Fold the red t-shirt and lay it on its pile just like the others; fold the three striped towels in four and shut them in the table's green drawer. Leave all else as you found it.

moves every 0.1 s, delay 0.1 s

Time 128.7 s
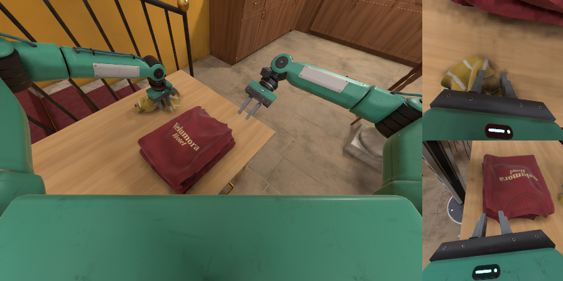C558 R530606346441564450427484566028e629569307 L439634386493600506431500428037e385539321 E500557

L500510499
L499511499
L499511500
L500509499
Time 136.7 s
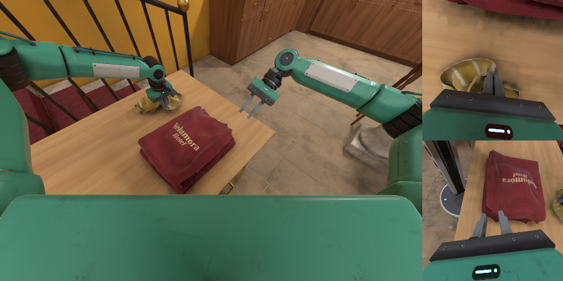C558 R531602344443570457421469554028e632567305 L438630387492599508427499432003e384536320 E500557

R502490496513492503500 L497477499501504502500
R502489495514492504504 L498477499501504502500
R502489495514492504500 L498476499501504502500
R502489495513493503503 L498476499501504502500e501488497
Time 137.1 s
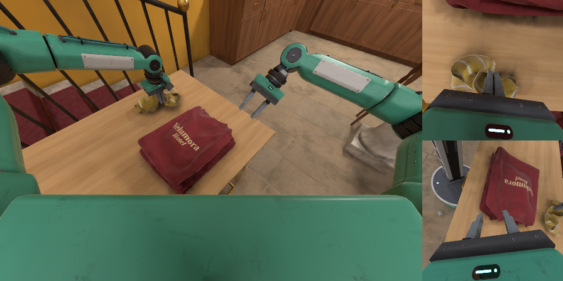C558 R532598343444576467418454533047e635565301 L437619387489599510423498437003e382530318 E500557

R501489496513493503500 L498476499501504502500e501488497
R501490495514492503500 L497476498501504501500e499489496
R502492494513490501500 L493477496502505501500
R503493493512488499503 L488477493504507502500
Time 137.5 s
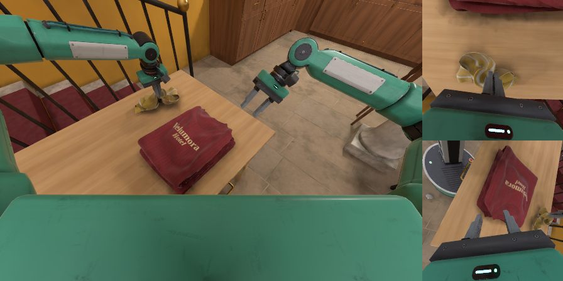C558 R533593341444579476417445513050e638564299 L435609386488598513419497441003e380524314 E500557

R502494492512488498500 L485477491505508502500
R502495492512488498500e501493500 L485477491506507502500
R503495492512487498500 L486477491506507502500
R504494492512487498500 L487477491505508502500
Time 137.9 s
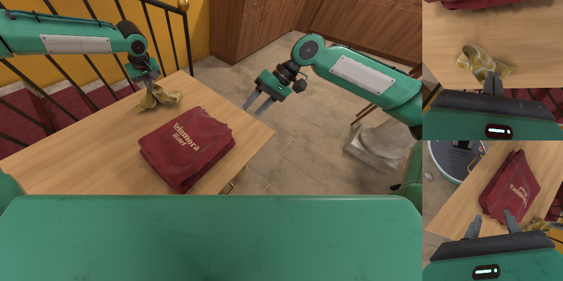C558 R534592339449584481416447490053e638562298 L430600384487597521414499450003e374521308 E500557

R503494493511488498500 L487477491505508502500e485492482
R502494493512488498503 L486477492505508502500e486492481
R502494493512488498500 L486477491505507502500e485495480
R503495493512488498500 L486477491505507502500e485498481
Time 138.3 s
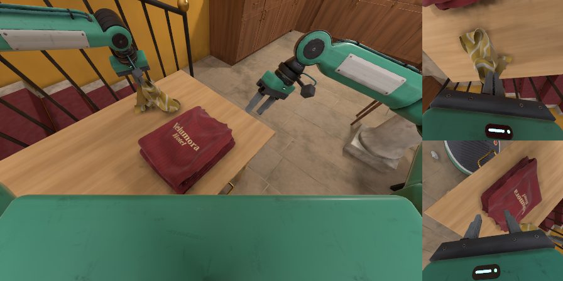C558 R535589336455588487418454465056e639560297 L424590380487594530408500460003e367518299 E500557

R503494493512487498500 L487476491505508502500e485498480
R503494493512487498500 L487476491505508502500e485498479
R503494493512488498500 L487476492506507502500
R502494493512488498503 L487477492506507501500
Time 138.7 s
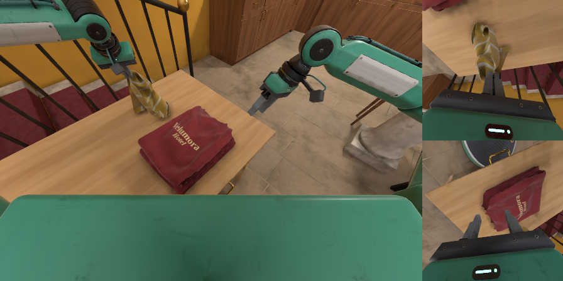C558 R537587333460592497427466440056e641558296 L418579376488591540404500472003e358517287 E500557

R502494493512488497500 L487477491505508501500
R502494493512488497500 L486476491505508502500
R503494493512487498500 L487477491505508502500
R503494493511488498500 L488478491505507502500
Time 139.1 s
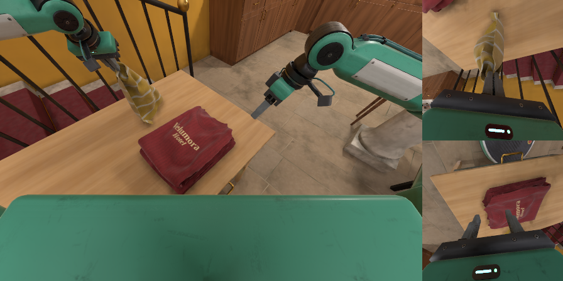C558 R538584330463593507439482423059e643556294 L412569373492587549401500484003e351520277 E500557

R502496495507493499500 L493486494503504502500
hold
L501499500500500500500
hold
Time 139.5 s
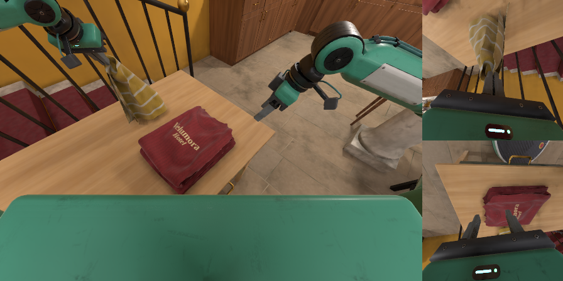C558 R538583329464592512446490416059e643556293 L409564371493585552401498489003e349521275 E500557

L500499499
hold
R501499499
R502500499
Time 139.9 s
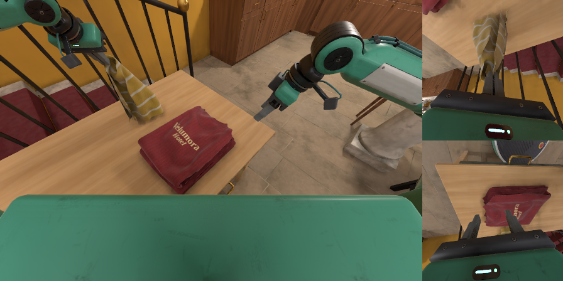C558 R538583329464592512446489416059e643556293 L409564371493585552401499489003e349521275 E500557

hold
hold
hold
hold
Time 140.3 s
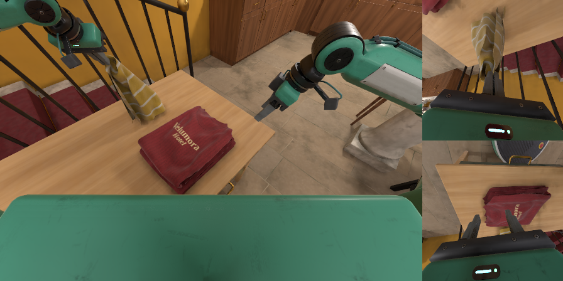C558 R539584329464592512446489416059e644556292 L409564372493585552401499489003e349521275 E500557

hold
hold
hold
hold
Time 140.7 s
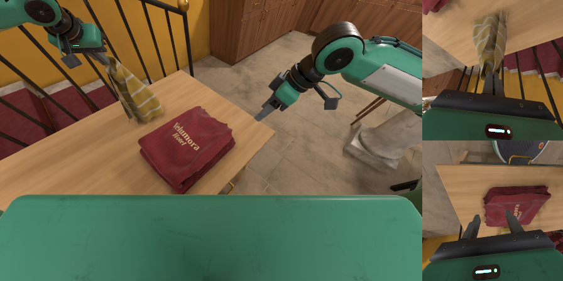C558 R539584329464592512446489416059e644556292 L409564371493585552401499489003e349521275 E500557

hold
hold
hold
hold
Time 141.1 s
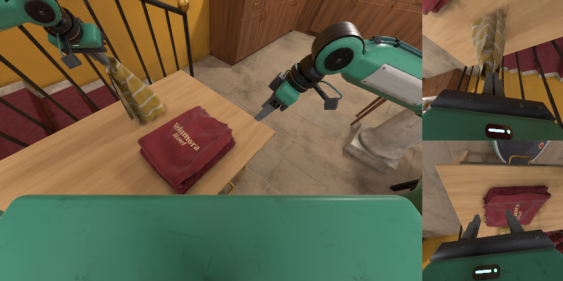C558 R539584329464592512446489416059e644556292 L409564371493585552401499489003e349521275 E500557

hold
hold
hold
hold
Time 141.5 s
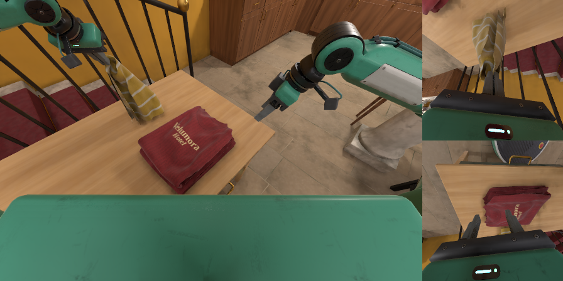C558 R539584329464592512446489416059e644556292 L409564371493585552401499489003e349521275 E500557

hold
hold
hold
hold
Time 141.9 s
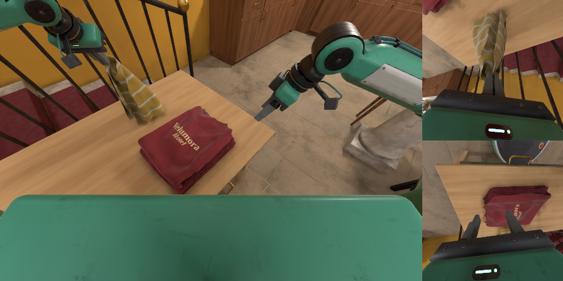C558 R539584329464592512446489416059e644556292 L409564371493585552401499489003e349521275 E500557

hold
hold
hold
hold
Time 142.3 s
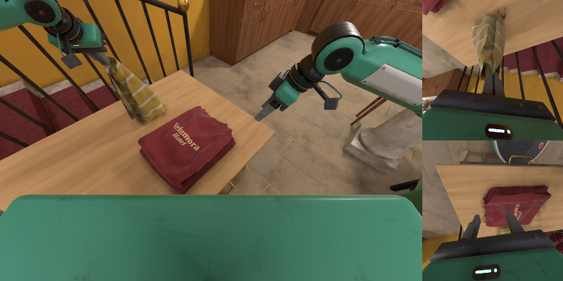C558 R539584329464592512446489416059e644556292 L409564371493585552401499489003e349521275 E500557

B498501503
B492504510
B484508521
B475512532
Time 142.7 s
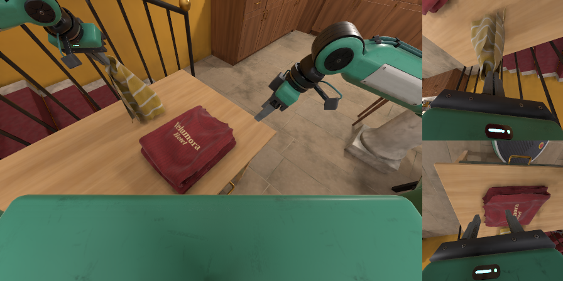C558 R538584329463592511446489416059e643556291 L409564371493585552401498489003e349521274 E500557

B467515542
B460518552
B454520561
L500499498501500500500 B448522567
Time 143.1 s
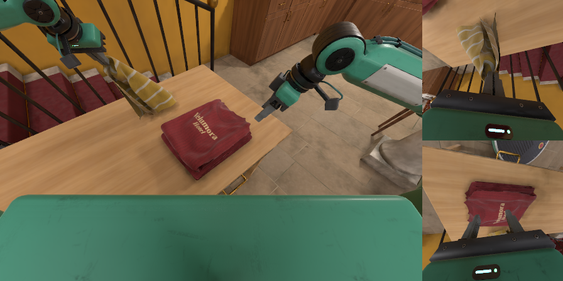C558 R539584329463592511446489416059e640556293 L409564371493585552401498489003e346521267 E500557

L500499498 B444524571
B441525575
B440526578
B440526578
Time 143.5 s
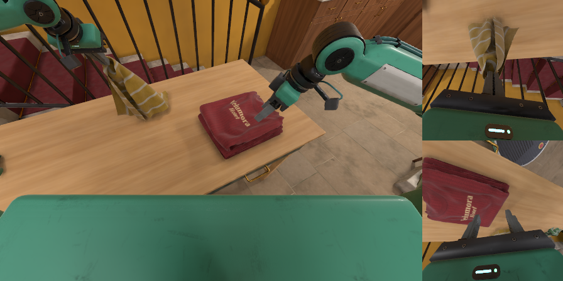C558 R539584329464592511446489416059e640556293 L409564371493585553401499489003e346521266 E500557

B441525576
B443524573
B447522568
L502498499 B452520562
